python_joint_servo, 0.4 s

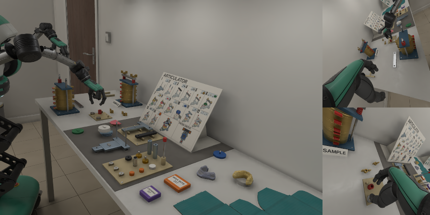R joints 133 13 -124 89 82 -65 95, 612 -22 73, -2 0 -100, 96 -29 -2, 35, tips 15 22 124, 24 72 125, 6 72 126, -10 40 66, -21 39 60. L joints 149 102 -92 124 111 -93 -1, 370 350 263, 0 -1 -100, -86 52 0, 64, tips 15 -7 124, 24 -86 125, 6 -86 126, -10 -41 66, -21 -39 60. Torso joints 155. Base. Camera 650 -1449 513, 22 93 -31, 98 -21 6
right.servo_j([2.314, 0.230, -2.164, 1.560, 1.423, -1.126, 1.655])
right.gripper.move(0.035)
right.move_thumb(0.015, 0.022, 0.124)
right.move_index(0.024, 0.072, 0.125)
right.move_middle(0.006, 0.072, 0.126)
right.move_ring(-0.010, 0.040, 0.066)
right.move_little(-0.021, 0.039, 0.060)
left.servo_j([2.609, 1.774, -1.608, 2.157, 1.931, -1.615, -0.023])
left.gripper.move(0.064)
left.move_thumb(0.015, -0.007, 0.124)
left.move_index(0.024, -0.086, 0.125)
left.move_middle(0.006, -0.086, 0.126)
left.move_ring(-0.010, -0.041, 0.066)
left.move_little(-0.021, -0.039, 0.060)
torso.move(0.155)
base.move(0.000, 0.000, 0.000)

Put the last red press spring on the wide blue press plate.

right.servo_j([2.237, 0.226, -2.141, 1.499, 1.365, -1.170, 1.695])
right.move_thumb(0.015, 0.023, 0.124)
left.servo_j([2.609, 1.773, -1.608, 2.155, 1.932, -1.616, -0.023])
left.gripper.move(0.063)
left.move_little(-0.022, -0.039, 0.059)
